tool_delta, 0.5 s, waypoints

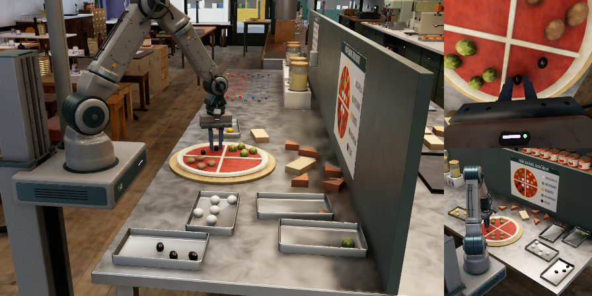R -20 526 1498, 1 100 0, -99 1 -16, 22. Base. Camera 564, 0 34 94, 100 0 0

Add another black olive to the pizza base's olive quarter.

R560522445500500499500 B500500500
